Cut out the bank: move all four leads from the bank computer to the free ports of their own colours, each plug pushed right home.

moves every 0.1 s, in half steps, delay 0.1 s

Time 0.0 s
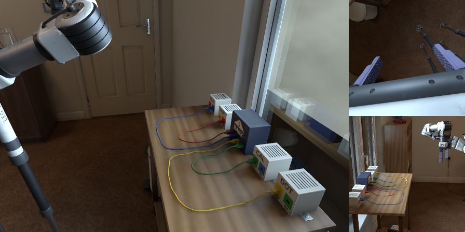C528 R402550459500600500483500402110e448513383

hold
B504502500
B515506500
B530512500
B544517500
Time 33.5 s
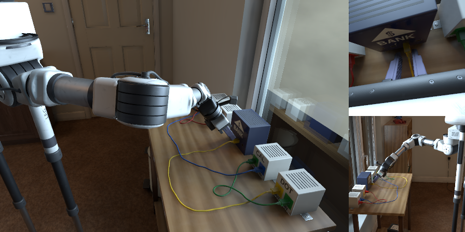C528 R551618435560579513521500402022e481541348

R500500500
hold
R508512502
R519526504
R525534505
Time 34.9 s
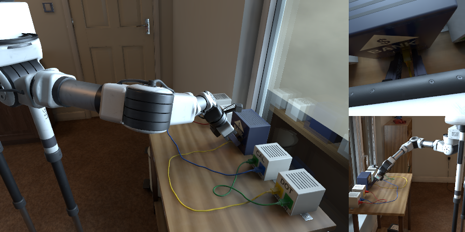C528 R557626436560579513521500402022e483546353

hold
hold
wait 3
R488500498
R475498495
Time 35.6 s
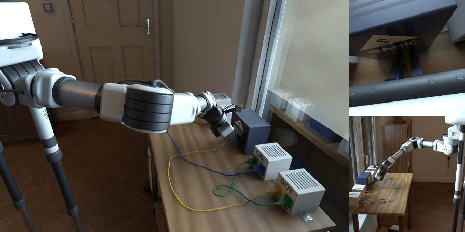C528 R557626436560579513521500402014e483547353

R463496493
R457492492
R464478494
R474470497e493488484
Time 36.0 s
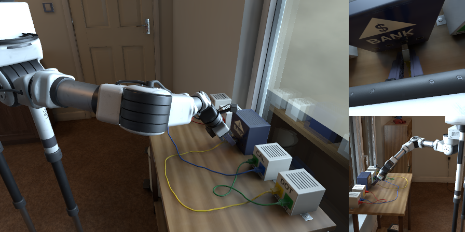C528 R551625435560579513521500402014e482546349

R475464516e498486496
R473464535
R474476561
R479490578
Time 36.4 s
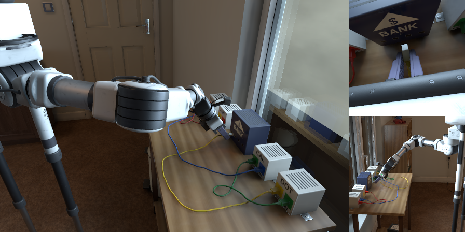C528 R546618438560579513521500402014e482543349

R481500590
R481500595
R483502596
R486504593
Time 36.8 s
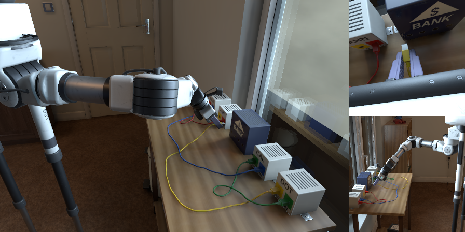C528 R541617455560579513521500402014e487543363

R492508578
R498510561
R500508532
R500502512
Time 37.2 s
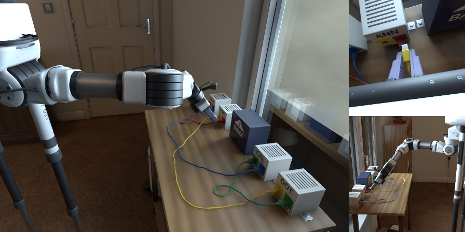C528 R540618471560579513521500402014e490546378

hold
hold
hold
R497504521
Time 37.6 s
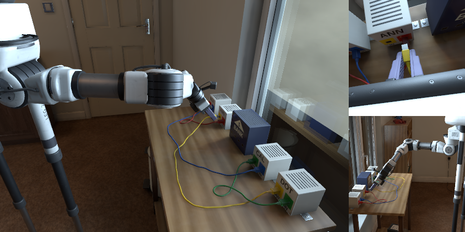C528 R540619473560579513521500402014e490546379

R495508541
R495520550
R501530542
R510532531
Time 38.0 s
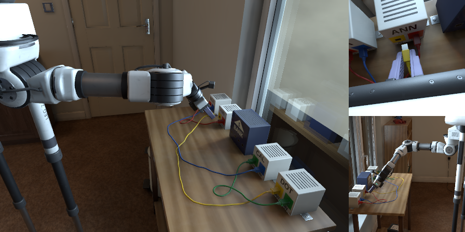C528 R539621480560579513521500402014e490548386

R518524517
R520512509
R519504506
R516500504
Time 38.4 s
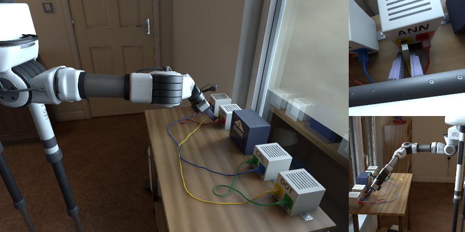C528 R542626484560579513521500402014e490551391

R515500502
R509500500
hold
hold
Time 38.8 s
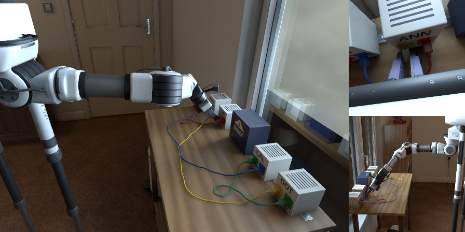C528 R544626484560579513521500402014e490551392

R513500501
R521500503
R525500505
R528500504
hold
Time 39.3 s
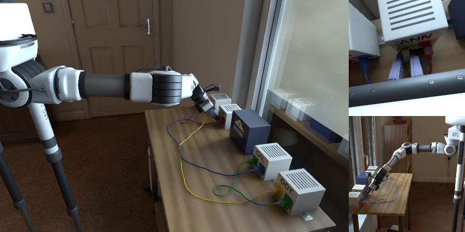C528 R546626485560579512521500402014e490552393

hold
R509500500
R499500497e499506493
R497498498
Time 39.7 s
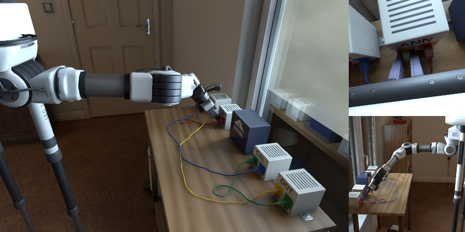C528 R547626485560579512521499402014e490552394

hold
hold
R500498500
hold
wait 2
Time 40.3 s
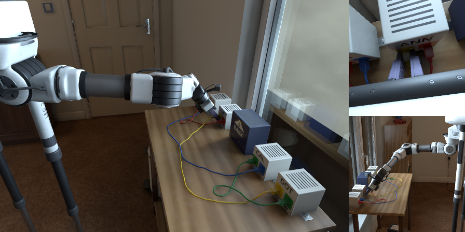C528 R547626485560579513521500402014e490552393

R500500500
hold
hold
hold
R500500500500500500510
R500500500500500500508
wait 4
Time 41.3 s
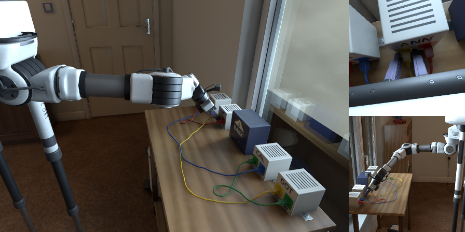C528 R547626485560579513521500402022e490552393

hold
R490482497
R477456496
R463432493
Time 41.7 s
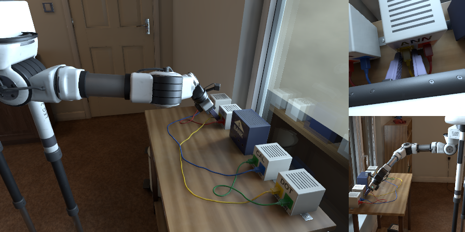C528 R545623485560579513521500402022e490552392

R450420490500500500538
R445426487
R445436487
R450448490
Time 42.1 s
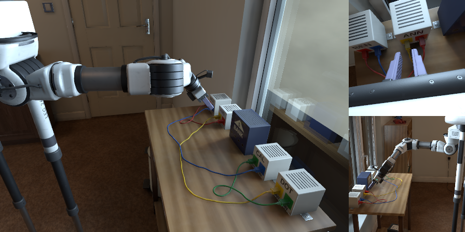C528 R535608482560579513521500402027e490543387

R458456492
R473470494
R488488498
hold
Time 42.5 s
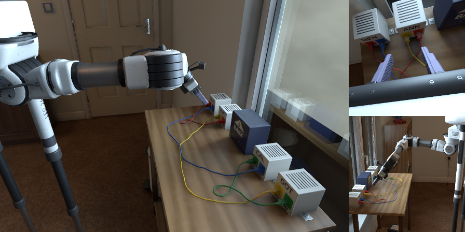C528 R528601481560579513521500402060e490536384

hold
hold
hold
hold
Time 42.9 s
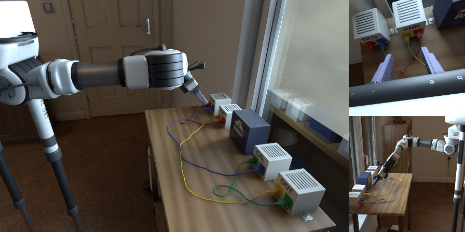C528 R528601481560579513521500402060e490536384

hold
hold
hold
hold
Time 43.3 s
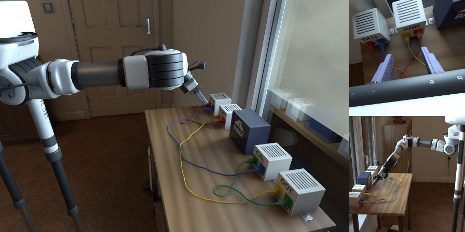C528 R528601481560579513521500402060e490536384

done
